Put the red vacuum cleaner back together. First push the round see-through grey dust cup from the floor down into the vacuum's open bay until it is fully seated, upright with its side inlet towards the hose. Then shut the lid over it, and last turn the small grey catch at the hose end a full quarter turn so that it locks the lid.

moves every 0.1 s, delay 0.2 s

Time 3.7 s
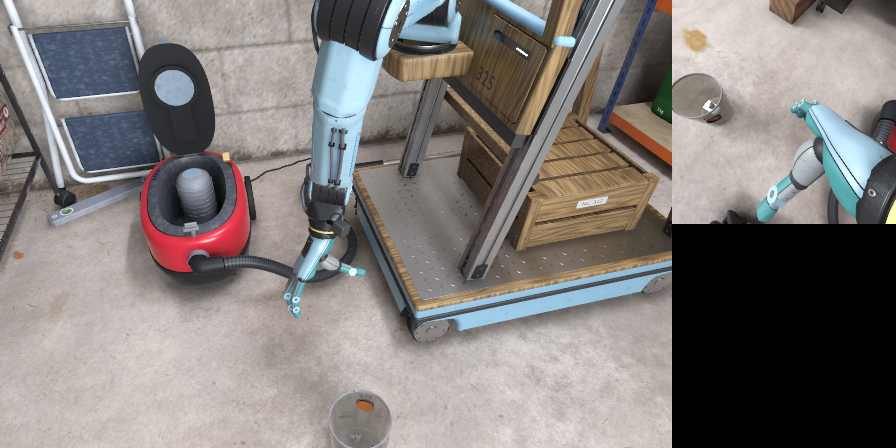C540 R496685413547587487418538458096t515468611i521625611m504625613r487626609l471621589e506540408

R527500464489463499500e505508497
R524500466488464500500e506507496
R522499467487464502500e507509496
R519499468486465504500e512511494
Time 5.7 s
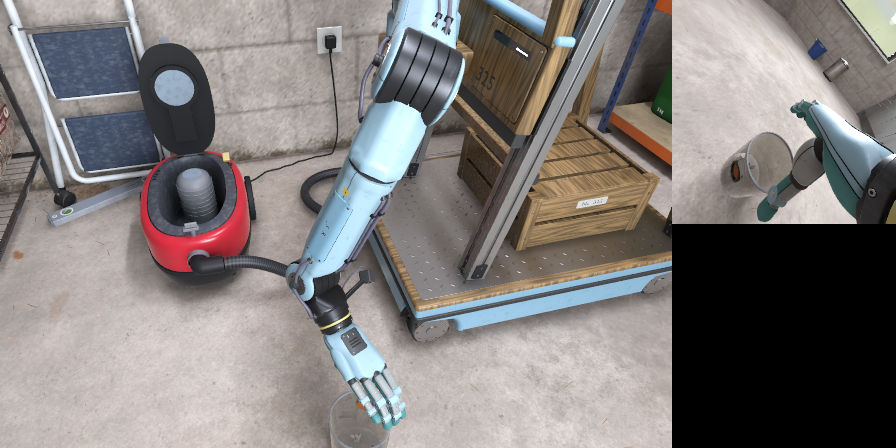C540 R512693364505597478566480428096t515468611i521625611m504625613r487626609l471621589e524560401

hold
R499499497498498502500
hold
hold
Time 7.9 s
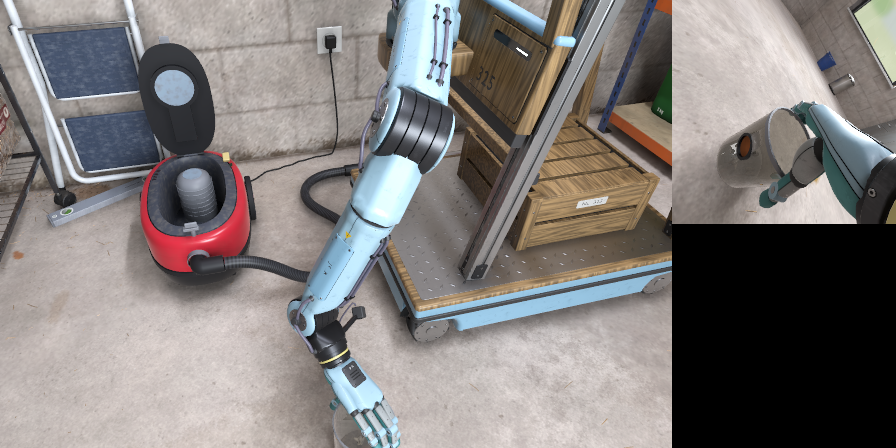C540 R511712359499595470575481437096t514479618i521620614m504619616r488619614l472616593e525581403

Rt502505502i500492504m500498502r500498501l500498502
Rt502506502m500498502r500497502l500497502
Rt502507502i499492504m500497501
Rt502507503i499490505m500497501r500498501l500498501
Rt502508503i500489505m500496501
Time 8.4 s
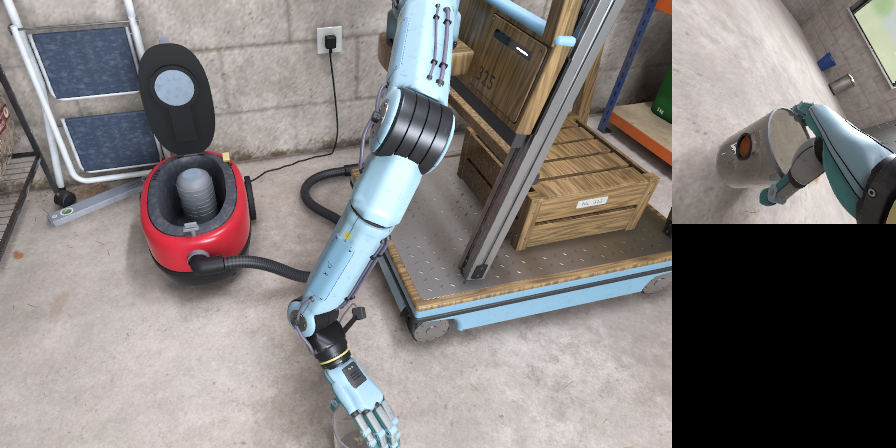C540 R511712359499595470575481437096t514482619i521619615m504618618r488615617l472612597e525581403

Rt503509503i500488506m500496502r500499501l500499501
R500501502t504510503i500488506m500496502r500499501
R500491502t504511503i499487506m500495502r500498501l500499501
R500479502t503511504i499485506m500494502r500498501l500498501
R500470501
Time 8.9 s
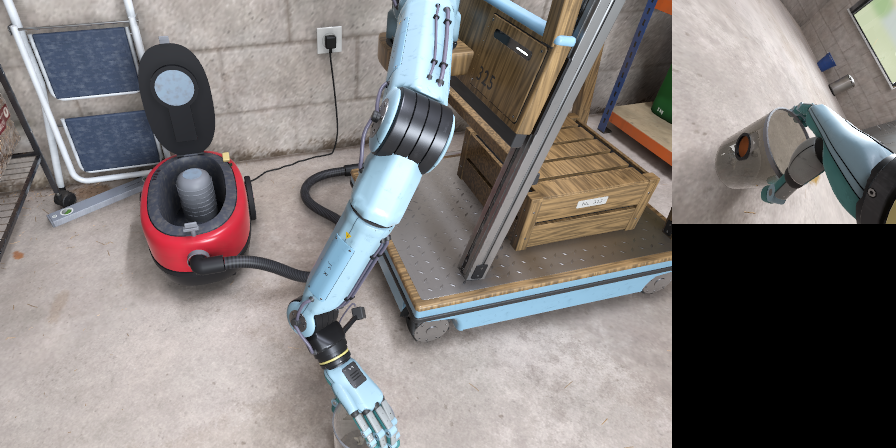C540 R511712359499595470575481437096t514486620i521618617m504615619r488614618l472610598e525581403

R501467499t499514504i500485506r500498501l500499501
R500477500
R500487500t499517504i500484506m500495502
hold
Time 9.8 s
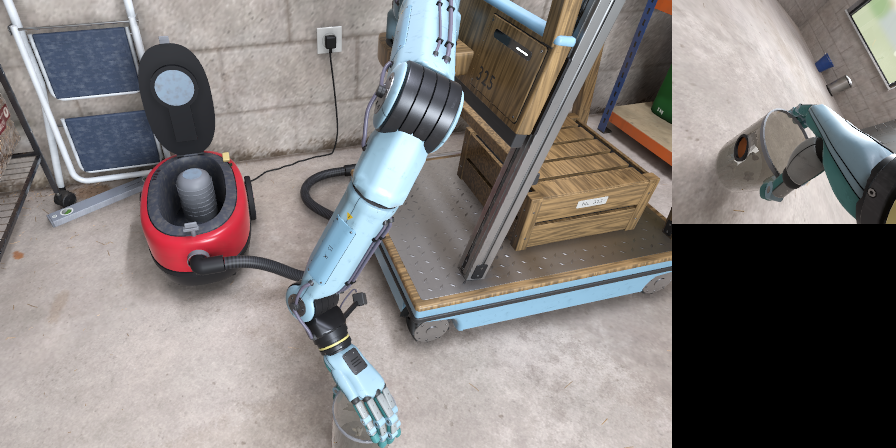C540 R511702359499595470575481437096t516487621i521616618m504613621r488611619l472608599e526571401

R501461500500505501500e509462497
R501446500500511501500t499524504i499479506m501491501r500498501e515447497
R501436500500517501500
R501431500499521500500t499526503i499478506r500493502
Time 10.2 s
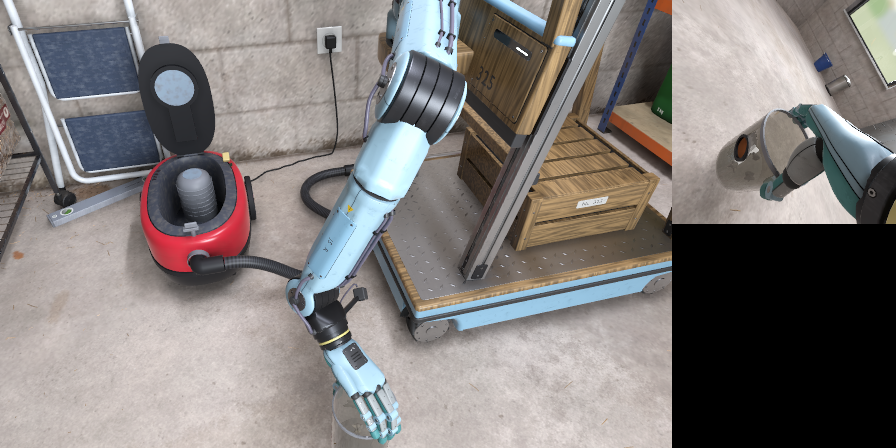C540 R511696359498595470574482435096t515487621i521616618m504613621r488611619l472608599e527565401

R502428500499523500500e522427508
R502427501499524500500t499527503i499476507m500489502e526428512
R502427501500524500500t499528503i499475507r501493502
R501427502500524500500t498529503m500488502
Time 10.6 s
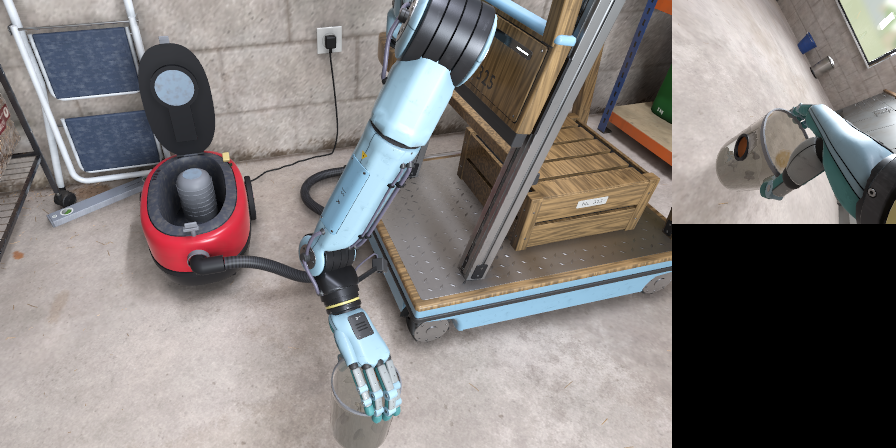C540 R510675359491595471559481421096t516489622i521616618m504614620r487610620l472608599e533543401

R495432509500524501500
R487440521500524501500t498531502i500473507r501492502e519441526
R476455535499524501500e512458521
R468474546499524500500e503476513
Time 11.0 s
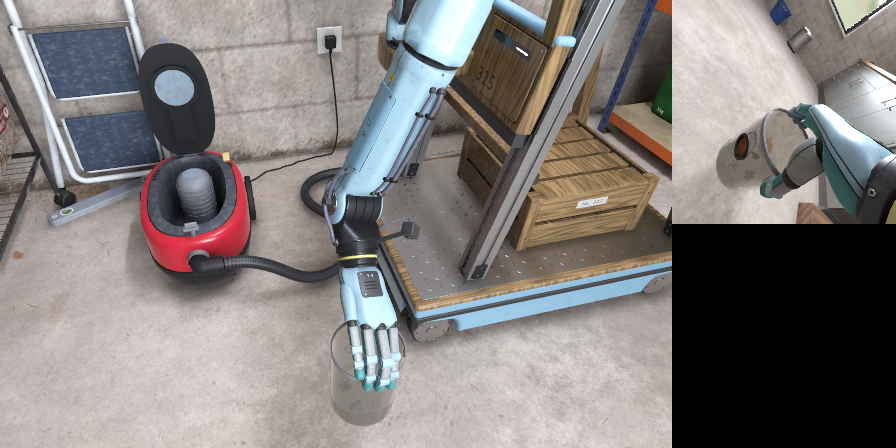C540 R510651360483595474535481408096t516489622i521617618m504614620r487610620l472608599e541519408

R463489553499524500500t497530502m500487502r501491503e496491505
R460497556500524500500e491500500
R460500557500524501500
R459501557500524501500t496529502r501493502
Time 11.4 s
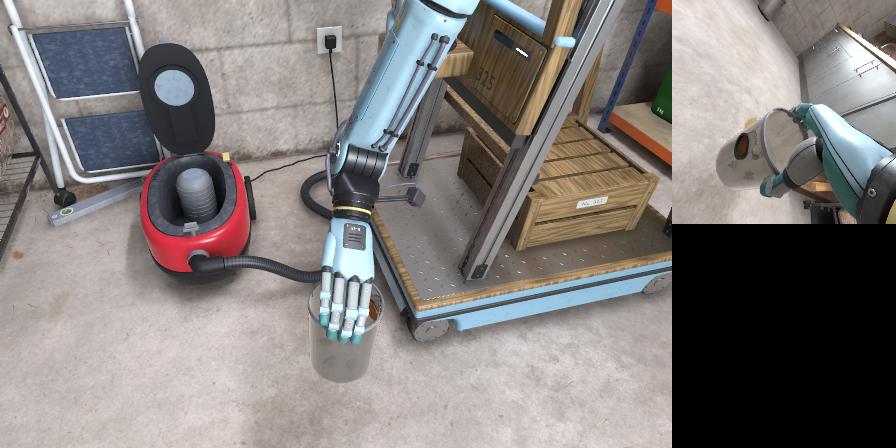C540 R500641373477595479508480402096t516490622i521617617m504614620r487610620l472608599e542509413

R459502557499524501500
R459502558499524500500e478510497
R459502558499524500500
R459502557499524500500
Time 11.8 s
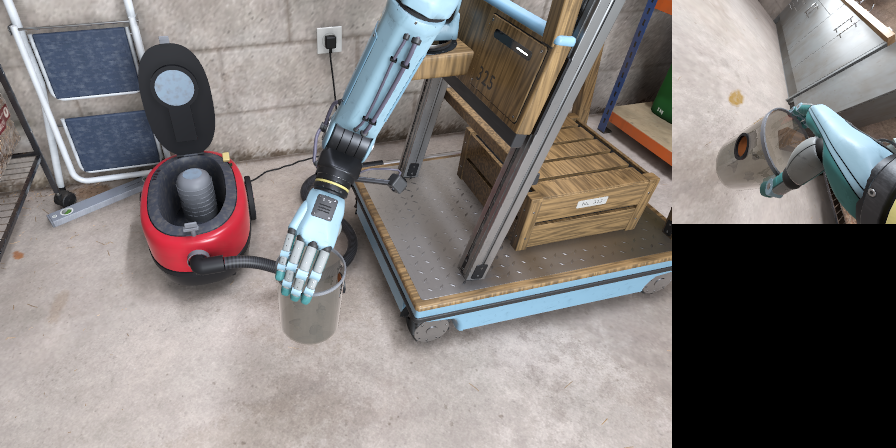C540 R486641391472595485481480404096t516490622i521617617m504614620r487610620l472608599e537510412

R459501557500525500500t495528502r502491502
R459502557500525500500e469512500
R459501558500524501500
R458501557499524501500t497528502r501488503
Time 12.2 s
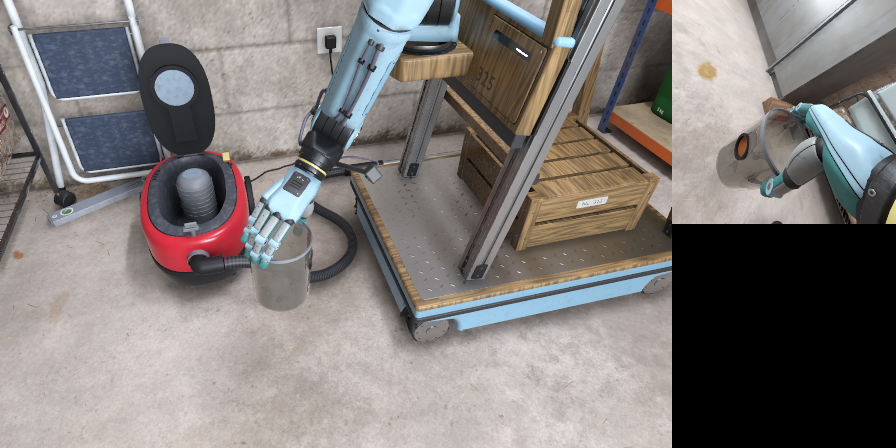C540 R471642410469595493456479413096t515490622i521617617m504614620r488610620l472608599e528514412

R458501557499524500500
R458502558499524500500e459509508
R459502558499524500500e460510510
R459502557499524500500e460509512
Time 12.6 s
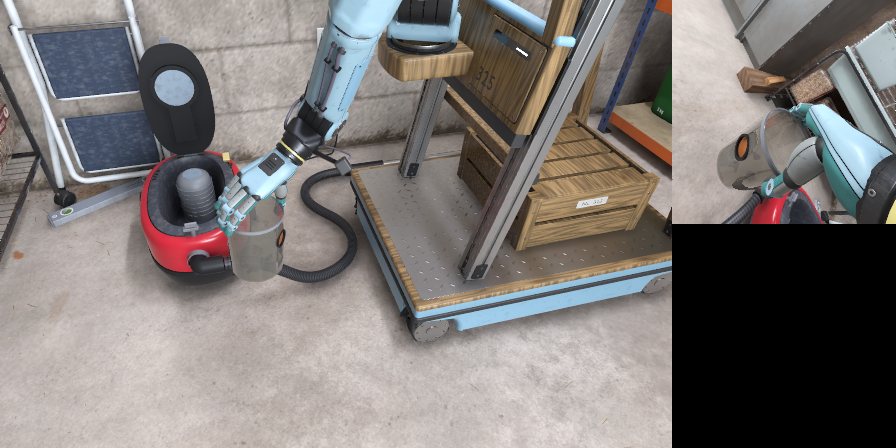C540 R457643429468595501433478429096t515490622i521617617m504614620r488610620l472608599e516517412

R459501557499524500500i499473507m500486502r502487504e460508515
R458501557500524500500
R458501557500524500500
R458501557499524500500t498528502r501491503
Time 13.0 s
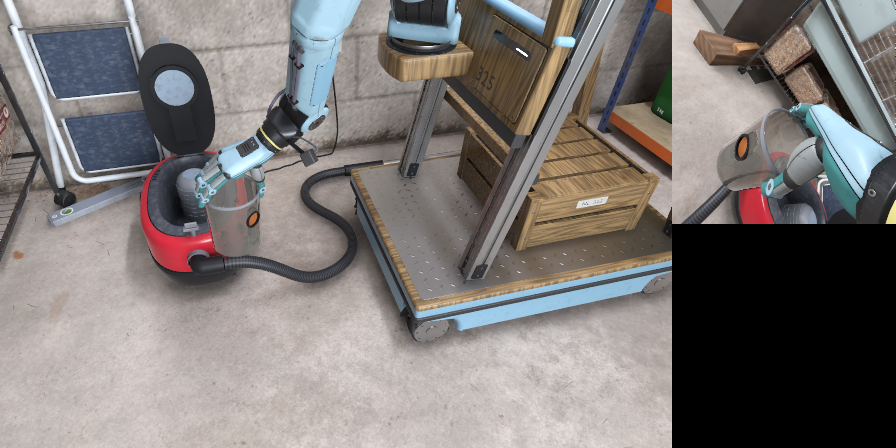C540 R443644448470595508416478450096t515490622i521617617m504614620r488610620l472608599e502520416

R458501558499525500500r501492502
R458501558499524500500e462505525
R458501558499524500500e465506524
R458501558499524500500r502490503
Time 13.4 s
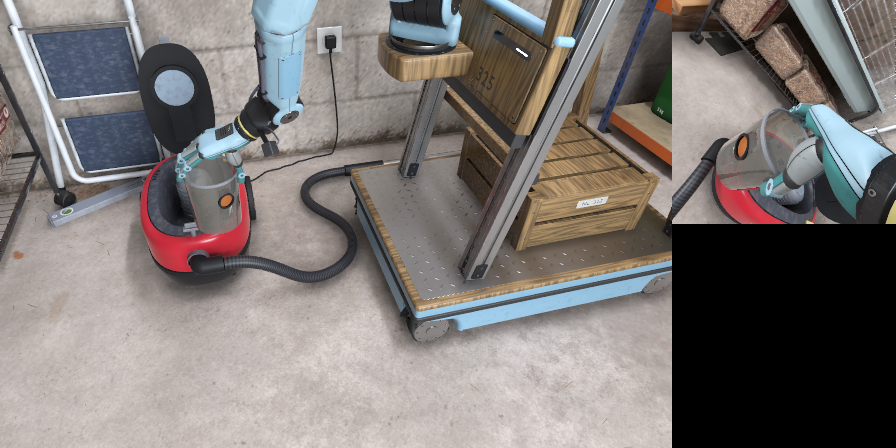C540 R428645467474595515406478475096t515490622i521617617m504614620r488610620l472608599e488521423

R459501556499523500500
R462501552499520500500
R467500545500515500500i498472507r501491503
R474500537500509500500
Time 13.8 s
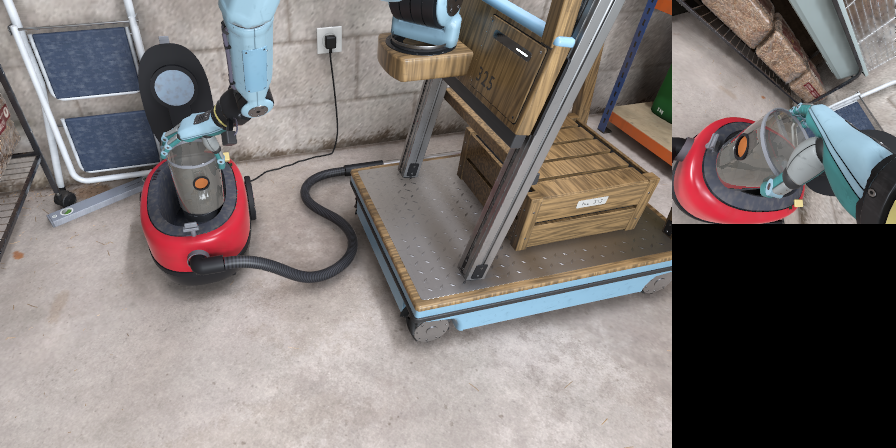C540 R414646485479596520402478502096t515490622i521617617m504614620r488610620l472608599e475523431

R482499526
R490499515
hold
hold
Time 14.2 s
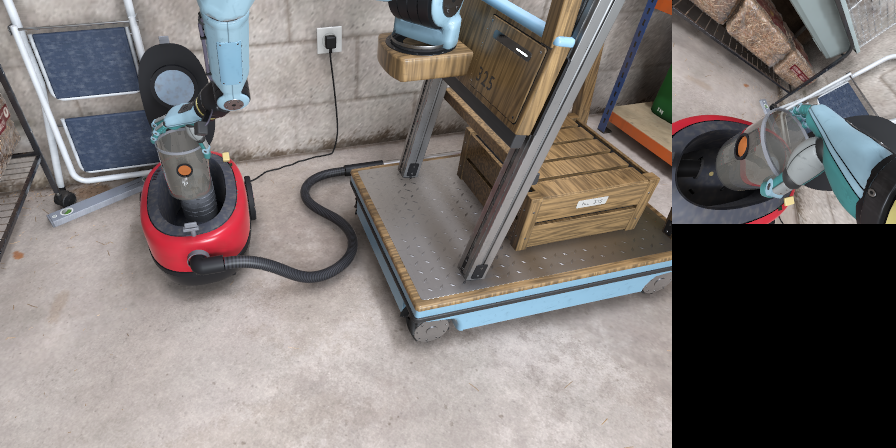C540 R404647498482596522403479515096t516490622i521617617m504614620r487610620l472608599e467524440

hold
hold
R500512501
R499527502500501499500
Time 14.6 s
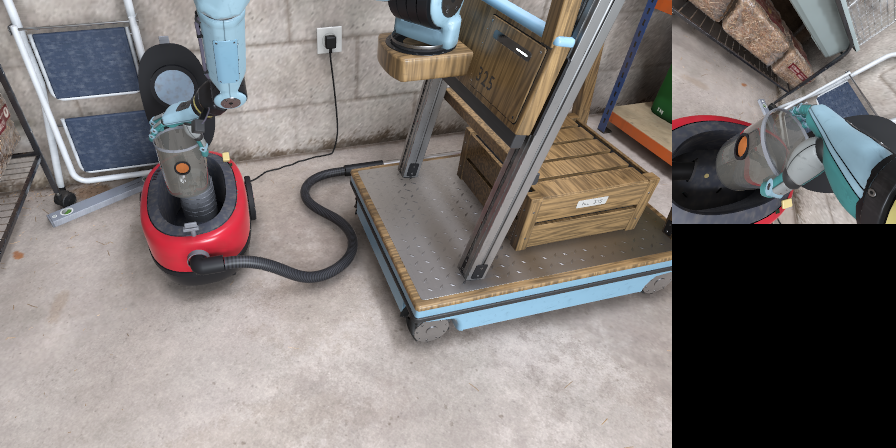C540 R402647500482596522404478515096t516490622i521617617m504614620r487610620l472608599e465524441

R498543502500502498500
R498551501500502498500e486550497
R499556500
R500557501500501499500e490559497
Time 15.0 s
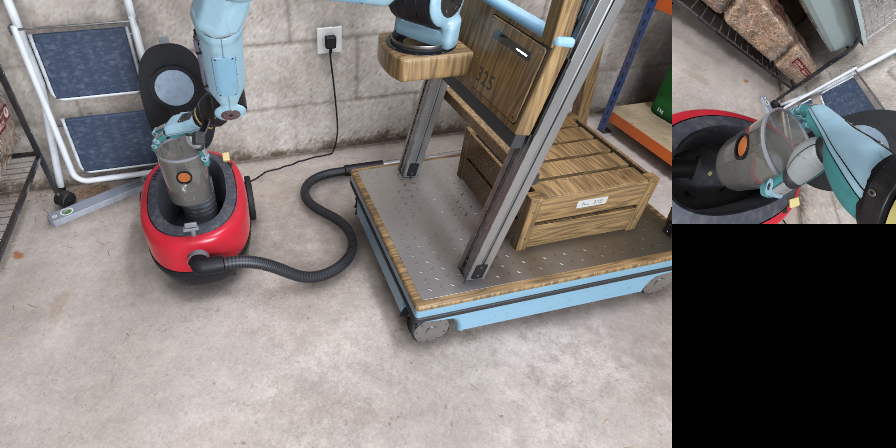C540 R402657500484596523403480517096t516490622i521617617m504614620r487610620l472608599e463531440

R501557501e493558497
R501554501e495556499
R501546500e497547500
R501537499e499537500
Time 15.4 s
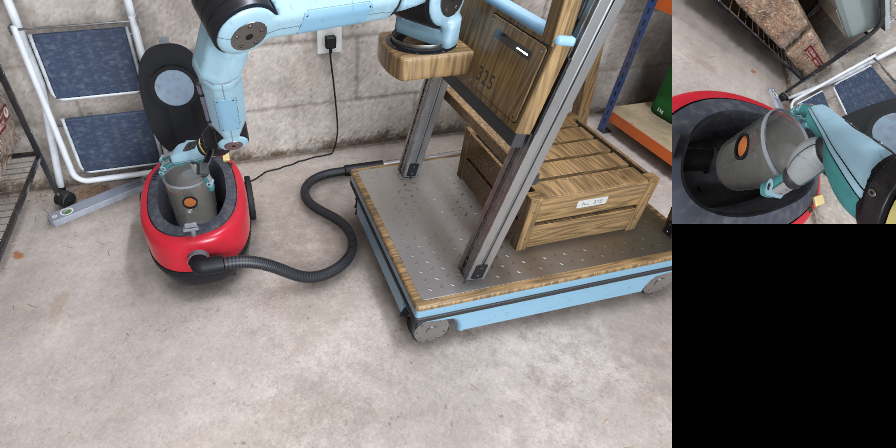C540 R402676501485596523403481518096t516490622i521617617m504614620r487610620l472608599e459550439

R501523500t496528502i500472508r502492502e500524500
R500511500e501513499
hold
hold
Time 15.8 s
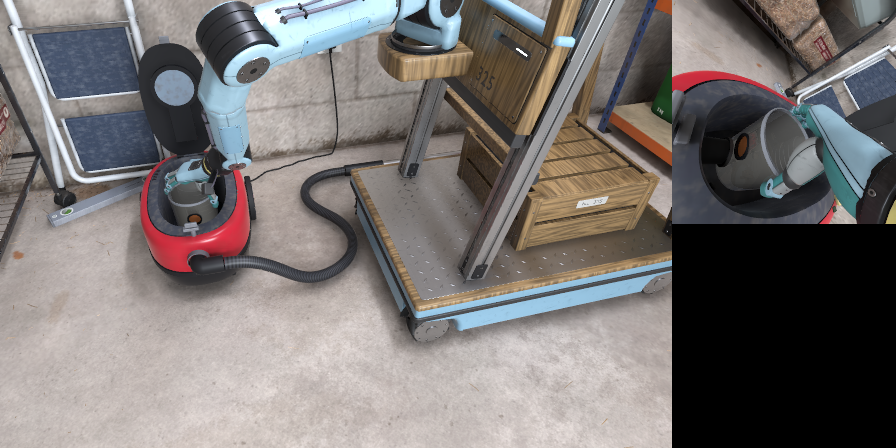C540 R402688501486596523403481518096t516490622i521617617m504614620r488610620l472608599e459563439

hold
R501503499499500500500
R501507499499500501500
R501510499
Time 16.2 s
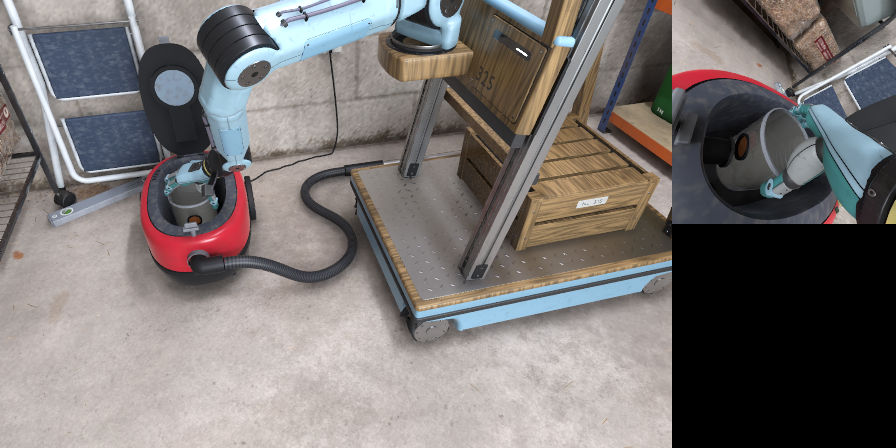C540 R402688500485596523403481518096t515490622i521617618m504614620r488610620l472608599e459565439

R501511499
R500512499
R500512499
R500512500
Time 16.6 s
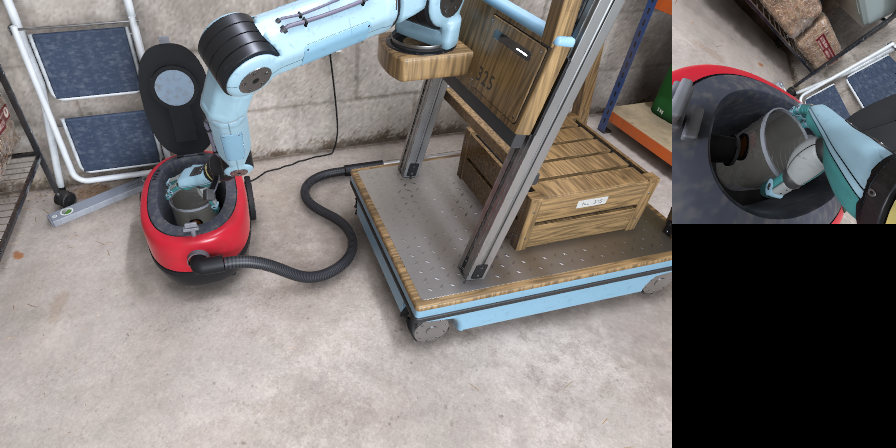C540 R402692500485596522404481518096t515490622i521617618m504614620r488610620l472608599e459567439

R500511500
R501508500
R501504500
hold
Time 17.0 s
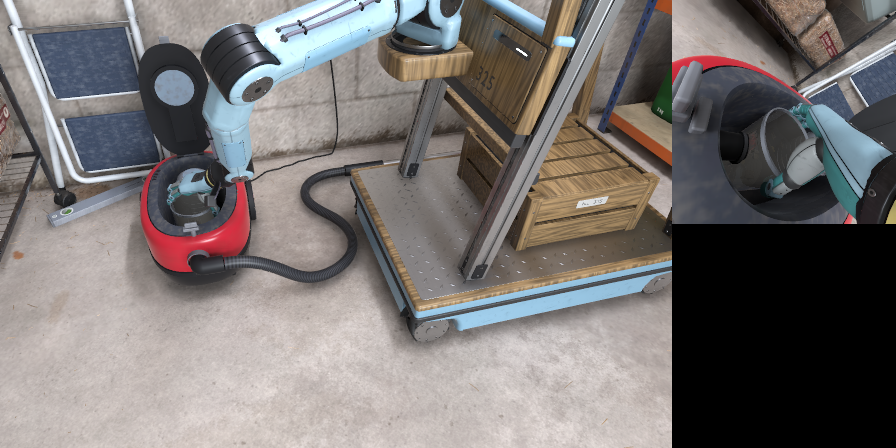C540 R402696500484596522404480518096t515490622i521617617m504614620r488610620l472608599e459572440

hold
R501501500
R501499500t498521503i499479507m500489503r501493502
R501498500t499507501i500493503m500496501r500498501
Rt500499500i500501500m500500499r500501500
Rm500500499l500501499
Rt500499499i500500499m500500499r500500499l500502499
Rm500501500r500501499
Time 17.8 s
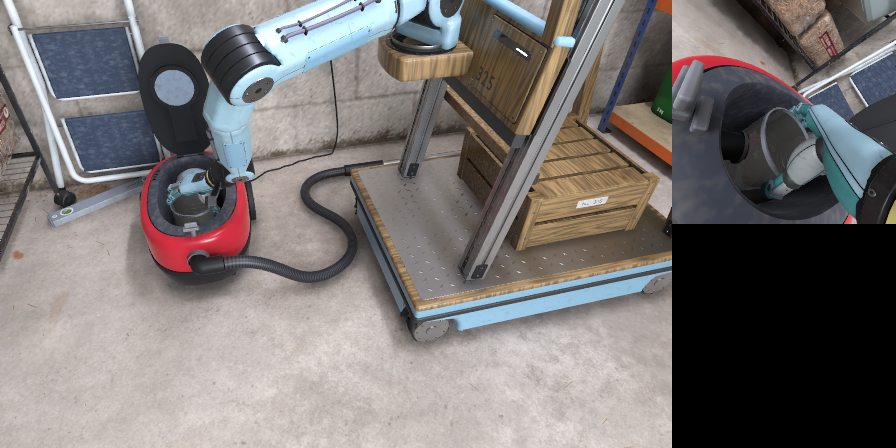C540 R402696500484596522404480518096t515487622i521620616m504616620r488612620l472608599e459572439

Rt500500499i500501498m500503498r500503498l500503498
Rt499499499i500502498r501503498
R500497500t499498499i500502498m500502498
R500488500i500501500m500500499l500501499
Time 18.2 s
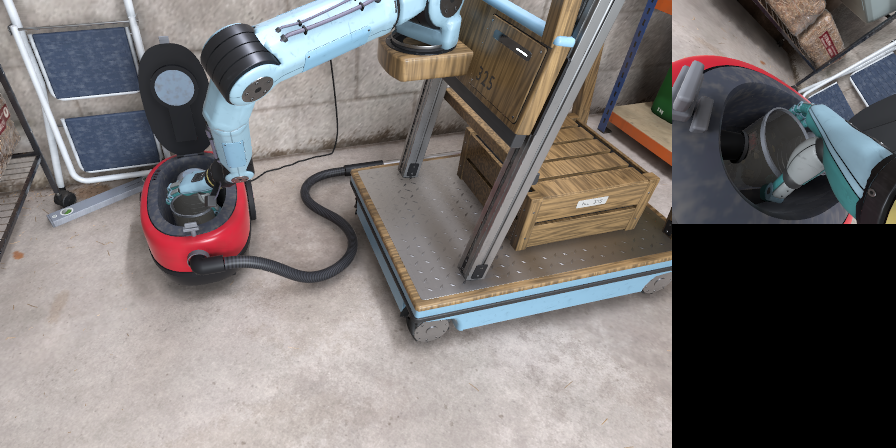C540 R402696500485596522404480518096t515486620i521620615m504618618r487614618l472611597e459572440

R500476500t500496499i500499501m500499501r500501499l500502498
R500462500t500494498i500497503m500498502r499504497l500503497
R500453500t500494498i500496503r499503498
R500450500t499496498e502453498
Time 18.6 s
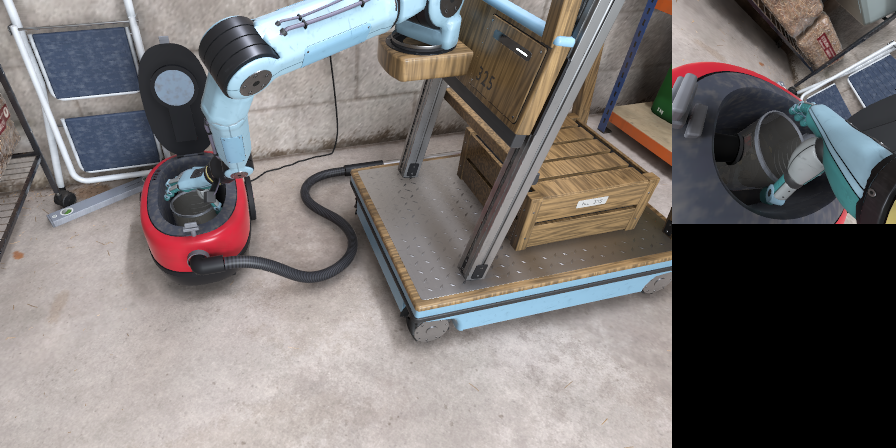C540 R402692500485596522404480518096t514482619i521621614m504619617r488616617l472611597e459569439

R500452500t500497499m500501500e504456498
R500460500t501498499
R501468500
R501480500
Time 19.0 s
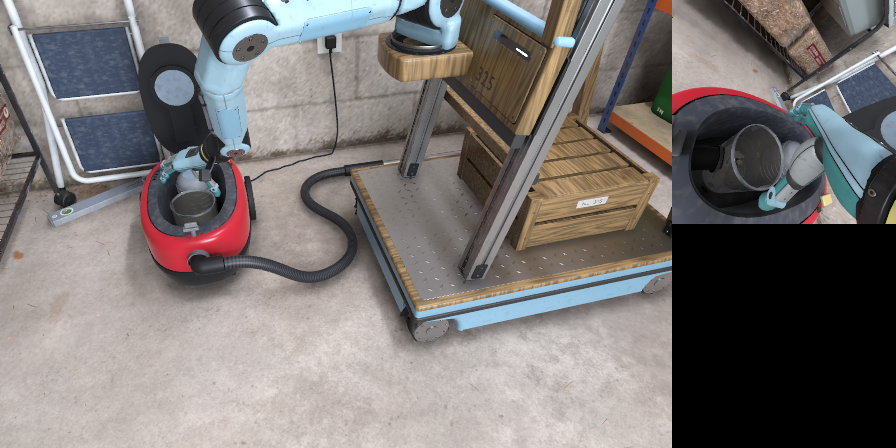C540 R402676500484596522404480518096t514477617i521618617m504618619r487619615l472612597e459554439

hold
hold
hold
hold
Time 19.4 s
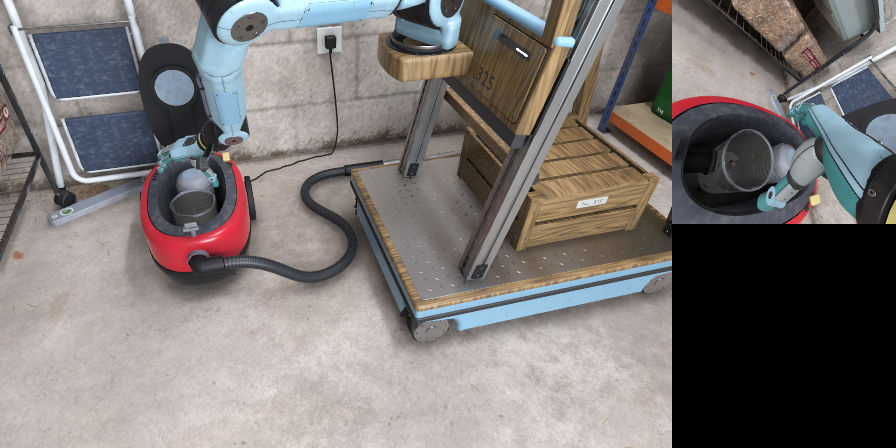C540 R402670500485596522404481518096t515476617i521618617m504618619r487619615l472612597e460546439

hold
Rt500501500i500498501m500499500r500498500
Rt500504503i501494504m501496502r500476504l500495503
Rt501508505i502490506m501492504r501439492l502462510
Rt501510506i502490506m502490506r502429464l506433491
Rt500508504m501492505r502452452l506437462
Rr501483462l502467455
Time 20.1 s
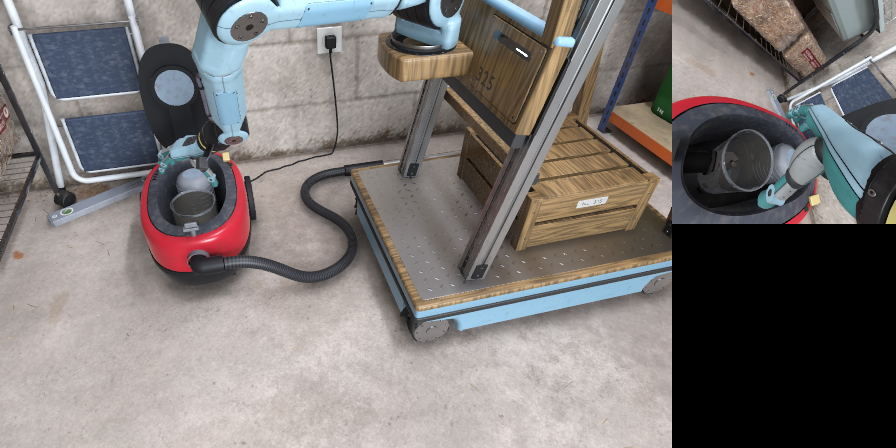C540 R402670500485596522404481518096t515480619i522612621m505614621r488589618l473600604e460546439

Rr501497484l502493474
Rr501499494l502500492
R500496501t500502501i500498501m500498500l501501496
R499486505t499505501i500495501m500495500
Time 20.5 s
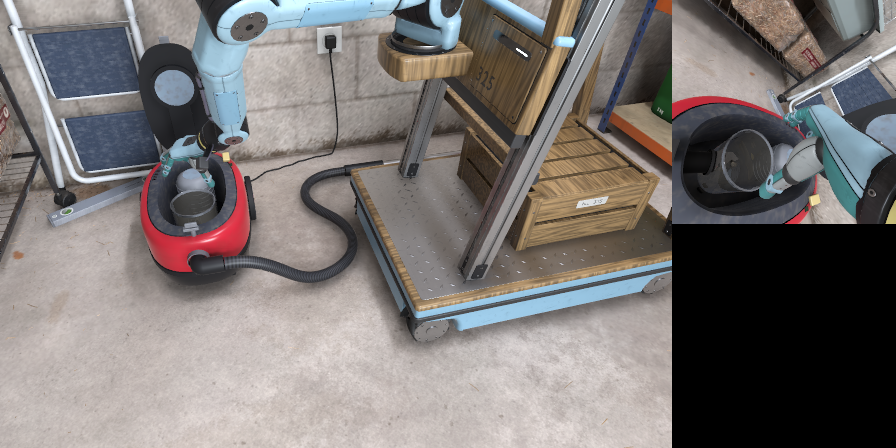C540 R402670500485596522404481518096t516487623i524606624m506606625r490541569l478538564e460546439

R498474511499499502500t499508501i500492501m500492500l500501498
R497459517497496504500t500510501i500491500m500490500
R496449522496493506500t500510500i500490500m500489500
R496441524495492507500t500510500i500490500m500489500e492451536
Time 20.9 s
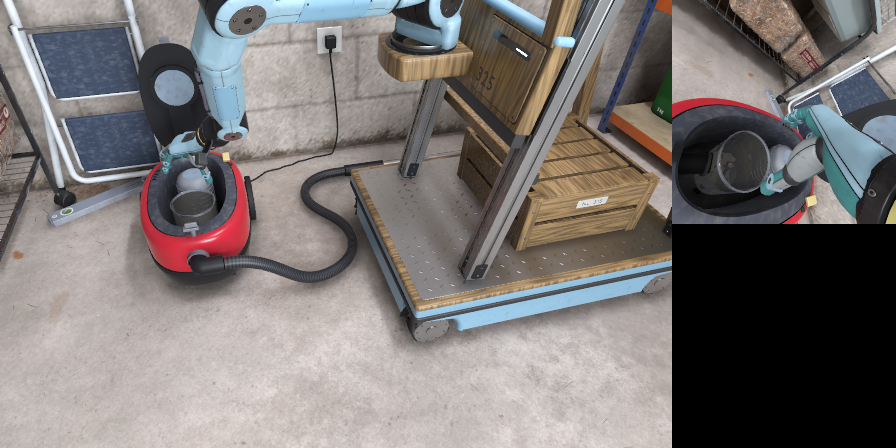C540 R401666501484596522404480518093t515493624i523600626m506601625r490540567l479539560e460543440

R496438526494491508500t500510500i500490500m500489500e494448539
R496436527494490507500t500511500i500490500m500489500e496448545
R495436527494490507500t500512500i500489500m500489500e499446548
R495435527493490506500t500511500i500489500m500489500e504444550
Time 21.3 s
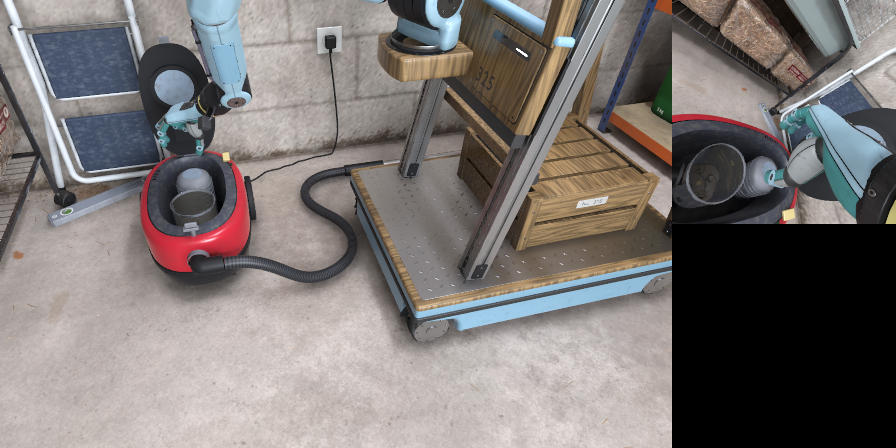C540 R399649508476596515404474511067t515506624i523587626m506587626r490540567l479539560e457527451

R495435527493490505500t500510500i500490500m500493500e509444551
R495435528493491503500t500503500i500495500m500495500e515444552
R495435528493491502500t500503500i500497500m500496500e520445552
R494436530493490501500i500498500m500498500e522449552
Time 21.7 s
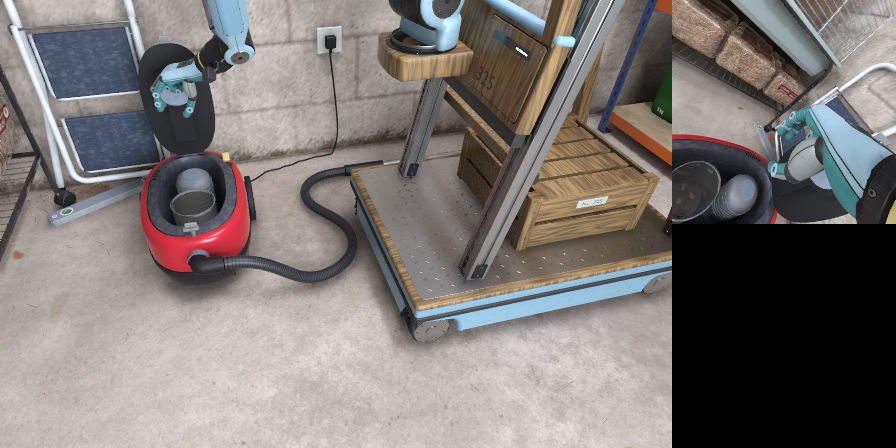C540 R397628517468595505405468502040t515519625i523573626m506574626r490540567l479539560e457509467

R494437533492490500500t501511498i500493499m500495498r500500498l500500498e524454551
R493441538492490499500t500502500i501500500m500499500r500500499l500501500
R493445543493490498500i500502500l500500501
R493454551493490496500r500500501l500500501
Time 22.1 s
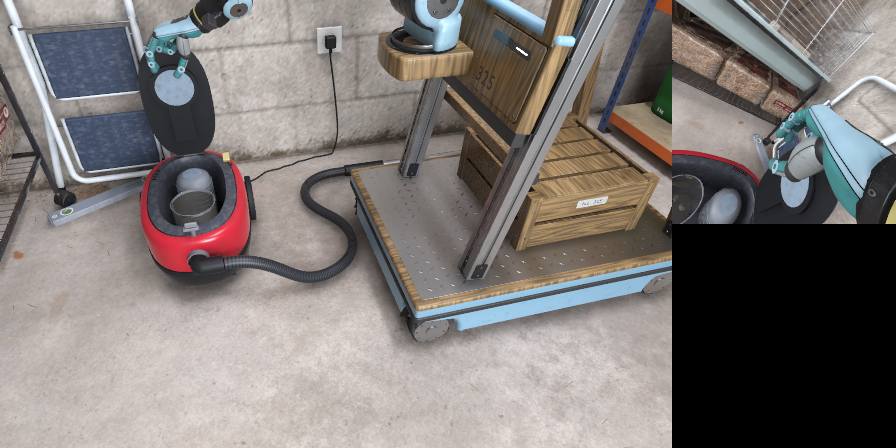C540 R394607526467594494406466494031t515524624i523569625m506570625r490540566l479539559e463492484

R493463558494490495500i500501500
R493477564494490494500e489511549
R493490567494491494500e480523550
R493504567495492494500e474534550
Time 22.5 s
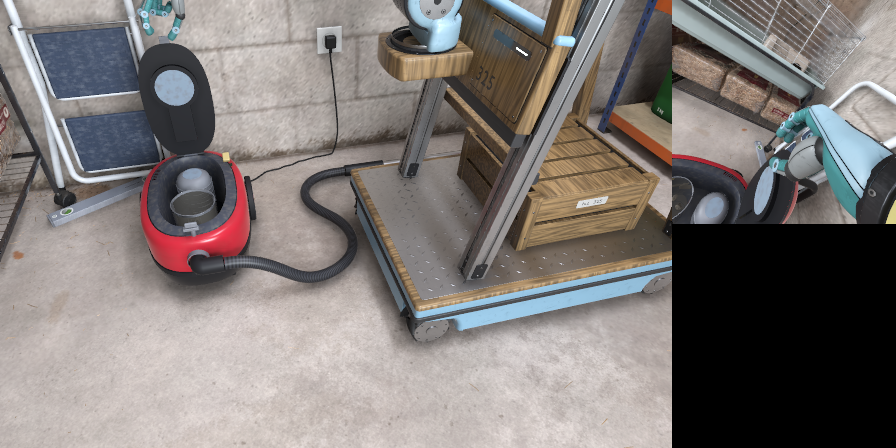C540 R391591541471594483406469486032t515524625i524570625m506570625r490540566l479539560e467484501

R492514564496494496500
R491527552
R490535539499498499500
R490535526
